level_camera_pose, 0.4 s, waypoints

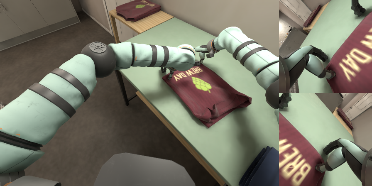R 305 460 499, 3 100 -5, -47 6 88, 46, tips 12 7 105, 18 68 106, 3 64 105. L 130 460 406, 2 100 -5, 34 -5 -94, 43, tips 13 -8 104, 18 -64 105, 3 -64 105. Base. Camera 477, -3 85 53, 100 3 0
R576615375503600495453506588046t500500500i500500500m500500500 L533615351502600495534495406043t500500500i500500500m500500500 B500500500

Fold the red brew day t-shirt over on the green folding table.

R576616375502600496453504588039t500499500i500491500m500492500 L532615352502600495534495406022t500494500i500508500m500508500 B499499500
